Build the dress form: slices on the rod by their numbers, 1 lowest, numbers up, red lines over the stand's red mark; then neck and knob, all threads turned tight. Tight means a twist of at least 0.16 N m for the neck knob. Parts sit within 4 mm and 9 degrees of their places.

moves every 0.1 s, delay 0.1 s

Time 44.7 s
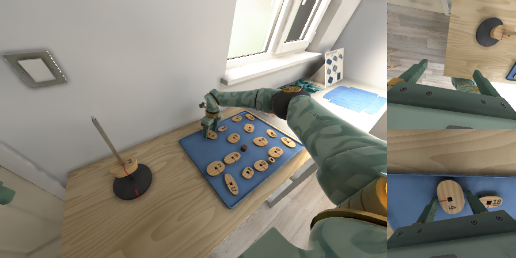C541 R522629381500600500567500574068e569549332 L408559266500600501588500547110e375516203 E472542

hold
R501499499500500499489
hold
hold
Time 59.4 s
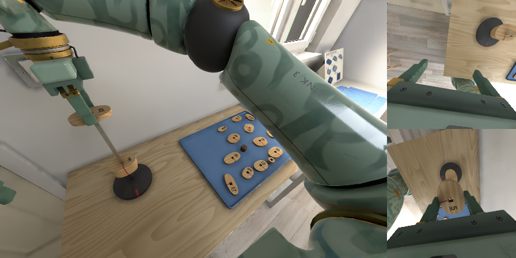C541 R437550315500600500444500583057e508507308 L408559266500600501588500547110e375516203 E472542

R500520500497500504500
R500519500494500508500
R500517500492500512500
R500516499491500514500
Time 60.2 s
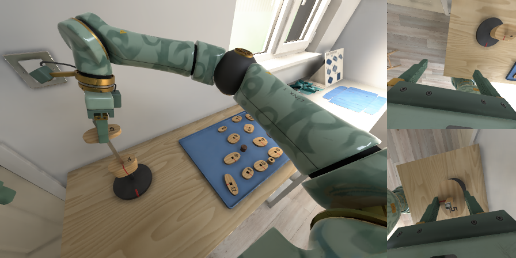C541 R437565314471594481445500583058e523526325 L408559266500600501588500547110e375516203 E472542

R500521500491499514500
R500524500491499514500
R500527500491500514500
R500531500492500511500
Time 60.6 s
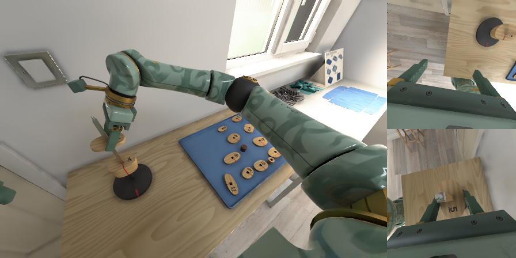C541 R437574314452582469444500583058e532541331 L408559266500600501588500547110e375516203 E472542

R500533500494500508500
R500538500
R500541500
R500534500
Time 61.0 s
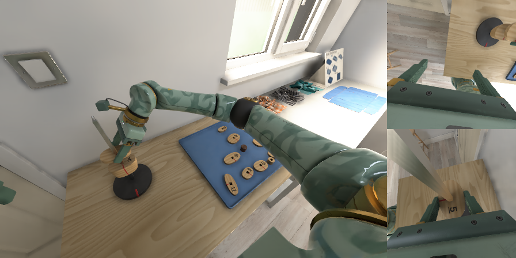C541 R436588314444574463445500583058e538556331 L408559266500600501588500547110e374516203 E472542

R500523500500500500509
R500511500
R501504499
R501500499
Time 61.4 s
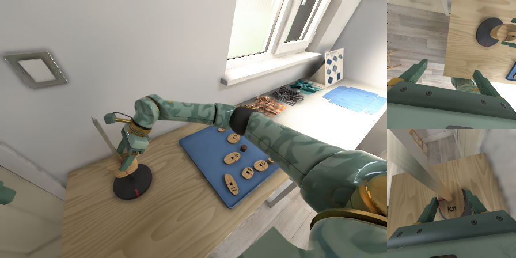C541 R436597314444574463445500583067e539562329 L408559266500600501588500547110e375516203 E472542

hold
hold
R508494505
R517487511
R529481519
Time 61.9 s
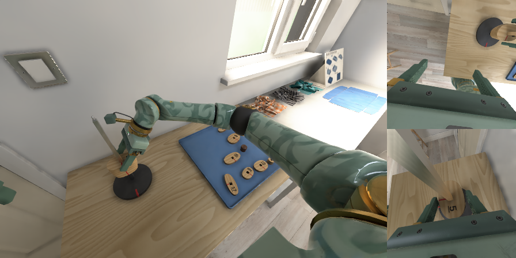C541 R438596315444574463445500583067e540562330 L408559266500600501588500547110e375516203 E472542

R539478524500500500496
R547479528
R552482530501499498500
R555487531504499492500
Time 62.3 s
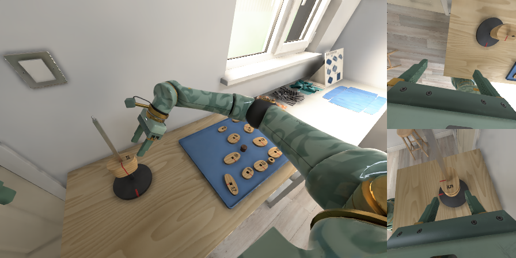C541 R453588324444574464445500584063e554557332 L408559266500600501588500547110e375516203 E472542

R556491531509498486500
R555495529512498481500
R554499527514497478500
R553503526515497477500
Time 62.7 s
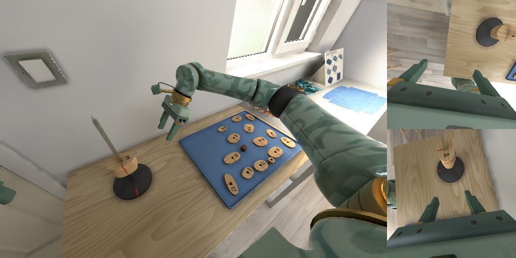C541 R475585337458586472443500582063e567546333 L408559266500600501588500547110e375516203 E472542

R553506525516497477500
R556509526515496479500
R558512526514495481500
R558516526510495487500
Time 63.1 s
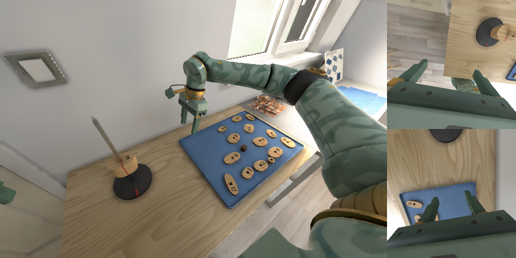C541 R498587348487599491439500579063e574536332 L408559266500600501588500547110e375516203 E472542

R557519525505496493500
R557522524502496497500
R556525523501495499500
R554528522500495499500
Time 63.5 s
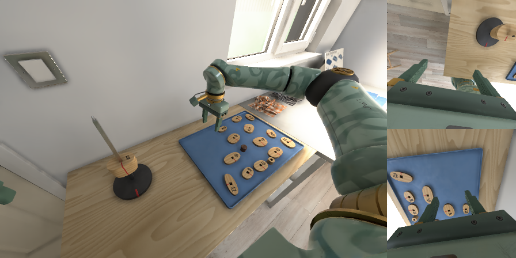C541 R521595359499600500434500575063e587536327 L408559266500600501588500547110e375516203 E472542

R552531520500496499500
R548533519500497499500
R544532517500498499500
R534527513501498500500
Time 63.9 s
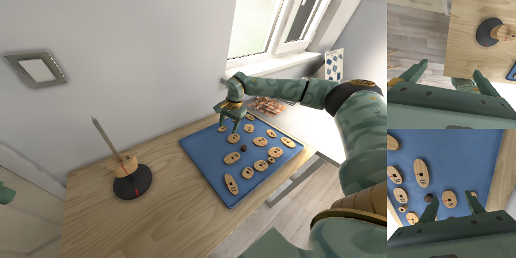C541 R543608368500600499430500571063e597541322 L408559266500600501588500547110e375516203 E472542

R523521509
R513514506
R507508503
R503504501
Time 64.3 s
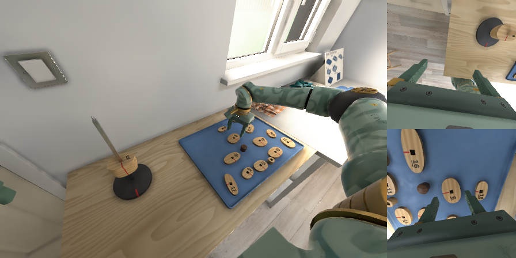C541 R553618373499600500428500570063e600544320 L408559266500600501588500547110e374516203 E472542

hold
hold
hold
hold
R499508499
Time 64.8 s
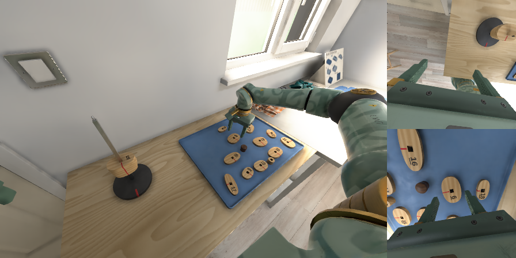C541 R554619373500600500428500570063e600545320 L408559266500600501588500547110e375516203 E472542

R499517499500501500500
R499522500
R500520500
R500516499
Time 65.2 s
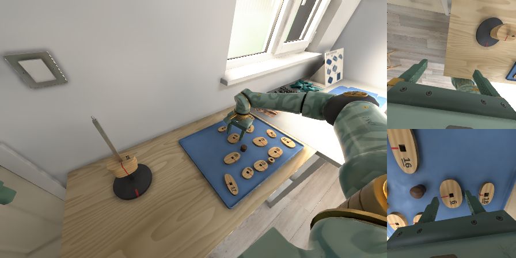C541 R554626373500600500429500570063e599547320 L408559266500600501588500547110e375516203 E472542

R500512500
R500506500500500500500
hold
hold
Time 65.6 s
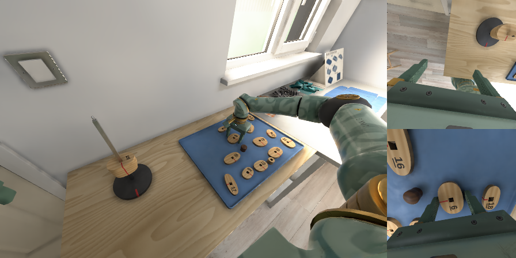C541 R554630373500600500429500571063e598549321 L408559266500600501588500547110e375516203 E472542

R501499499500500500489
hold
hold
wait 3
R500488500
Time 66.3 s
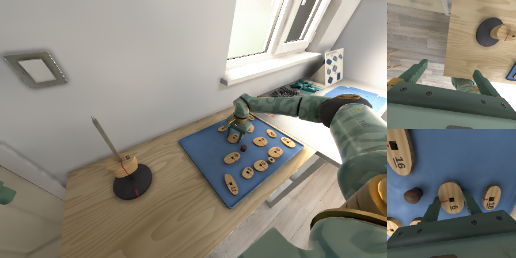C541 R554630373500600500429500571053e598549321 L408559266500600501588500547110e375516203 E472542

R498474499
R491458496500501500500
R484449493
R474444489500502500500
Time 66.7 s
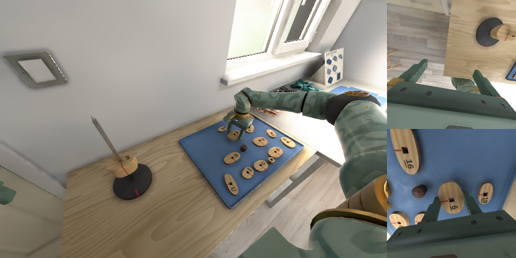C541 R552620372500600500429500571054e599546320 L408559266500600501588500547110e374516203 E472542

R466445485500502500500
R459448482500503500500
R456450480499503500500
R453453479499503500500
